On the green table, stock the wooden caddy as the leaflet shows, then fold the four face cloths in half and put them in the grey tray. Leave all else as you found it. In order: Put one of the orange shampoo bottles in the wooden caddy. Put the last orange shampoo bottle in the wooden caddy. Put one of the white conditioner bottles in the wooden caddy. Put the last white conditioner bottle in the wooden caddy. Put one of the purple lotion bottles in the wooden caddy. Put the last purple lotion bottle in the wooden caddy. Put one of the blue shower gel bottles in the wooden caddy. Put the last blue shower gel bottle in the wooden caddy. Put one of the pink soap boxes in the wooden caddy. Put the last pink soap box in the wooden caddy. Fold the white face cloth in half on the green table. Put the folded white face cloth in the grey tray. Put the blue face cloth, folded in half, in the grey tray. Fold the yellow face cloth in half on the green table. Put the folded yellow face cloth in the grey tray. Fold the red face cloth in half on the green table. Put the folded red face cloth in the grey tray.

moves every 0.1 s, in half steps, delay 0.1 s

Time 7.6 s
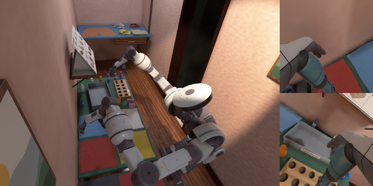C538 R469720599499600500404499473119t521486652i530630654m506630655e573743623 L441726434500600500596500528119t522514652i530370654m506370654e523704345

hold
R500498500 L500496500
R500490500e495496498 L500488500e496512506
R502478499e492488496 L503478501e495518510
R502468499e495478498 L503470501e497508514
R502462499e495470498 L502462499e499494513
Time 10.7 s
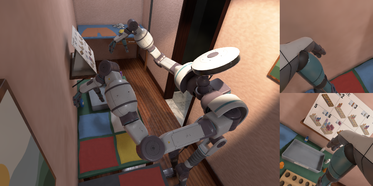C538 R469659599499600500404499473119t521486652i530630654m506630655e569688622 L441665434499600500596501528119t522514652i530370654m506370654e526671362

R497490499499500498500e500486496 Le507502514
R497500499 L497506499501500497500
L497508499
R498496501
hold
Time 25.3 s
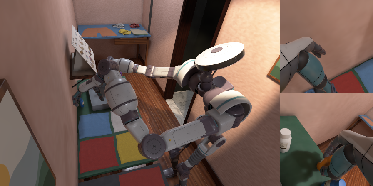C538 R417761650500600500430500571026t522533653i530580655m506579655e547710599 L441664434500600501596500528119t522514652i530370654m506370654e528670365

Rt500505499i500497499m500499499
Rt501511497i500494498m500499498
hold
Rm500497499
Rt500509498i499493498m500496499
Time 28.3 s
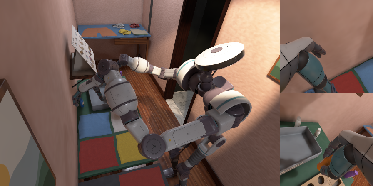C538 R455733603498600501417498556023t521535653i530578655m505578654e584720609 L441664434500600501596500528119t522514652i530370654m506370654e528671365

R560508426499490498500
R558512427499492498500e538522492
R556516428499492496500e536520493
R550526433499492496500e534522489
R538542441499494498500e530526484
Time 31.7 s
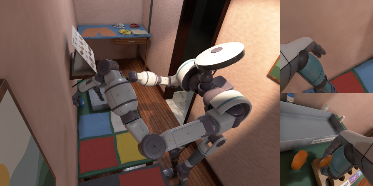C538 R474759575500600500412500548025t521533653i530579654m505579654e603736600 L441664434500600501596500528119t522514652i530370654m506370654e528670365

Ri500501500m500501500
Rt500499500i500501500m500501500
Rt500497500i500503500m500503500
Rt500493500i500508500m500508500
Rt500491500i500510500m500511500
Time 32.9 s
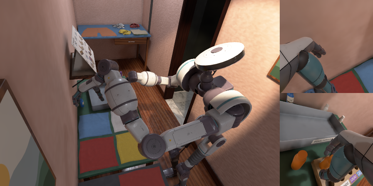C538 R474759575500600500412500548048t521523653i530592655m505592654e603736600 L441664434500600501596500528119t522514652i530370654m506370654e528670365

R500470500
R500456500
R500444500e481478518
R499438498
R497446482
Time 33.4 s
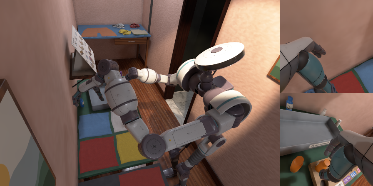C538 R474747575499600500412499548048t521523653i530592655m505592654e599732604 L441664434500600501596500528119t522514652i530370654m506370654e528670365

R496458465
R495476451
R493494441
R493502436
R493508436
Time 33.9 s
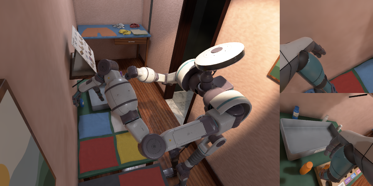C538 R473741563499600500412499548048t521523653i530592655m505592654e591731603 L441664434500600501596500528119t522514652i530370654m506370654e528670365

R494524449
R496544465
R498554484e512514491
R500556496
R500550500
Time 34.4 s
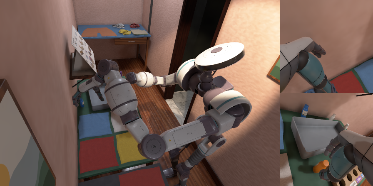C538 R471752554500600500412500548048t521523653i530592655m505592654e588735599 L441664434500600501596500528119t522514652i530370654m506370654e528671365

R500542500
R500534500
R502526499
R502518499
R500510500
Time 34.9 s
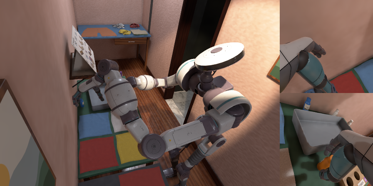C538 R472760553500600500412500548048t521523653i530592655m505592654e591737598 L441664434500600501596500528119t522514652i530370654m506370654e528671365

R498504501
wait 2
Rt500503500i500498500m501498500
Rt500506500i500495500m501495500
Rt500506500i500495500m500495500
Rt500505500i500495500m500495500
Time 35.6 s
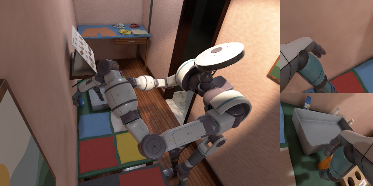C538 R471761554499600500412499548043t521526653i530590655m506590654e592738597 L441664434500600501596500528119t522514652i530370654m506370654e528671365

Rt500504500i500495500m500495500
Rt500504500i500495500m500495500
Rt500504500i500495500m500495500
Rt500504500i500495500m500495500
Rt500504500i500495500m500495500
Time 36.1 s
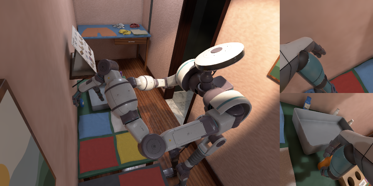C538 R471761554499600500412499548028t521533653i530581655m506582654e592738597 L441664434500600501596500528119t522514652i530370654m506370654e528671365

Rt500499500i500494500m500501500
Rt500505499i500497499m500499499
Rt501511497i500495498m500497498
Rt501512497
hold
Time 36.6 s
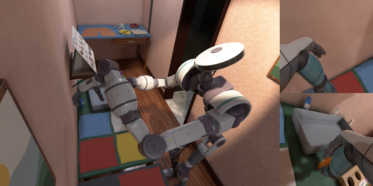C538 R471761554499600500412499548024t521534653i530578655m506580654e592738598 L441664434500600501596500528119t522514652i530370654m506370654e528671365

Ri499494498m500496499
Rm500495499
hold
hold
R500494500
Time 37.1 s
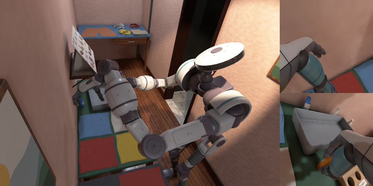C538 R471761554499600500412499548023t521535653i530578654m505580655e592738597 L441664434500600501596500528119t522514652i530370654m506370654e528671365

R500484500
R500470500
R503456501
R505444502i500493498
R511440507t501512497e485478516
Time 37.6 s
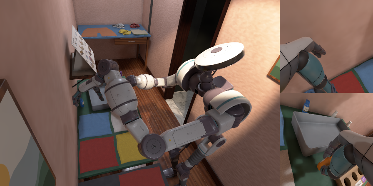C538 R472755554499600500412499548023t521535653i530578654m505580655e590736598 L441664434500600501596500528119t522514652i530370654m506370654e528671365

R525448516t501513497i500492498m501495498e508478521
R542464527i499491498m501494498
R551482534t501513497
R554496542
R547504547
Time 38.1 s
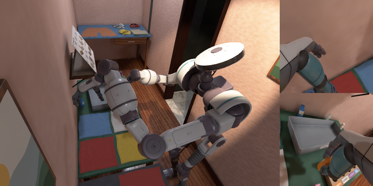C538 R480744559499600500412499548023t521535653i530577655m506580655e596733603 L440664434500600501596500528119t522514652i530370654m506370654e528670365

R537508553
R523514556
R510516556
R500516547
R499512537
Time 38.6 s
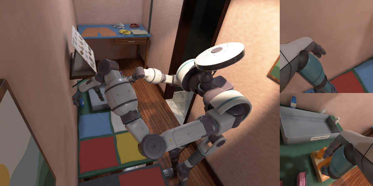C538 R488747574500600500412500548023t521535653i530577655m506580655e613733603 L441664434500600501596500528119t522514652i530370654m506370654e528671365

R498508524
R499504515t500509498i500495498m500496498
hold
hold
hold
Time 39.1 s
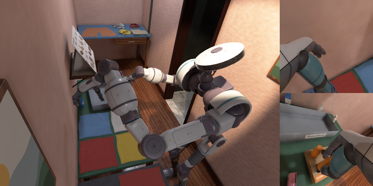C538 R488749579500600500412500548023t521535653i530578654m505580654e614733603 L441664434500600501596500528119t522514652i530370654m506370654e528670365

R500504500
R500508500
R498514501
R497518499
R499522498e506500500
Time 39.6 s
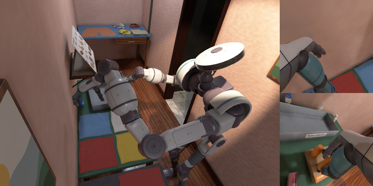C538 R488751579500600500412500548023t521535653i530578654m505580654e615734602 L441664434500600501596500528119t522514652i530370654m506370654e528670365

R500524500
R500524500
R500524500
R501522502
R501518502
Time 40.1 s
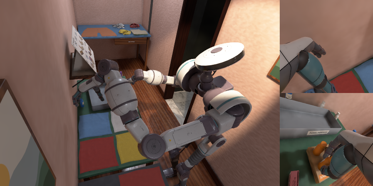C538 R488757579500600500412500548023t521535653i530578654m505580654e617735601 L441664434500600501596500528119t522514652i530370654m506370654e528671365

R500512500
R500508500
hold
hold
Rt500508498i500495499m501497499
Rt500503500i500498500m500499500
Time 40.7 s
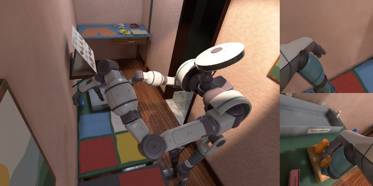C538 R488759579500600500412500548023t521535653i530578654m505580654e618736601 L441664434500600501596500528119t522514652i530370654m506370654e528671365

Rt500499500i500501500m500501500
hold
Rt500499500i500501500m500501500
Rt500499500i500501500m500501500
Rt500497500i500503500m500503500
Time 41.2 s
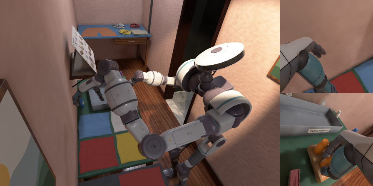C538 R488760579500600500412500548026t521533653i530579655m505581655e618736601 L441664434500600501596500528119t522514652i530370654m506370654e528671365

Rt500493500i500509500m500507500
Rt500493500i500510500m500508500
hold
hold
hold
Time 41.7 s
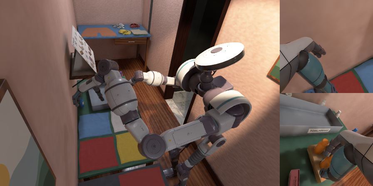C538 R488760579500600500412500548043t521526653i530589655m505590655e618736601 L441664434500600501596500528119t522514652i530370654m506370654e528671365

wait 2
R500490500t500497500i499503500m500503500
R500478500t500496500i499504500m500504500
R500456500i500503500
R500436500
R498420501
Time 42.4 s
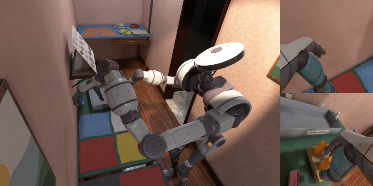C538 R488755579499600500412499548051t521522653i530594655m505594655e617735602 L441664434500600501596500528119t522514652i530370654m506370654e528671365

R493416503498502501500
R469432509491506505500e457486512
R445456518485510512500e455500500
R427482527480514516500e458516486
R421500529479516518500
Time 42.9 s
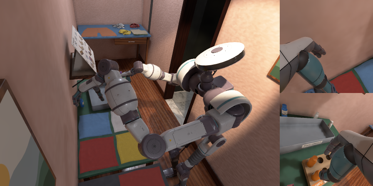C538 R481736581494600494414498552052t521522653i530594655m505594655e606731605 L441664434500600501596500528119t522514652i530370654m506370654e528670365

R419506528478516521500
R419508528478516521500
R419508528478518521500
R419508528478518521500
R419510528478516521500
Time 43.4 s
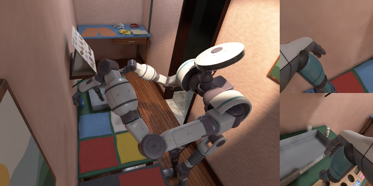C538 R456737589474593474425497566052t521522653i530594655m505594655e593740595 L441664434500600501596500528119t522514652i530370654m506370654e528670365

R418510526480516520500
R417512524480518520500
R415512523482518520500
R413514519485514516500e446510469
R412516516488510513500
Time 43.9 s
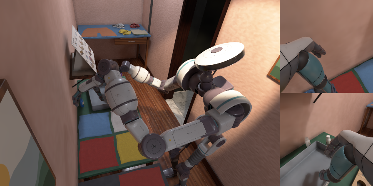C538 R436738594457582463434499575052t521522653i530594655m505594655e581745587 L441664434500600501596500528119t522514652i530370654m506370654e528670365

R411518512493506509500
R409520508498504505500
R408520504
R407520502
R410520504
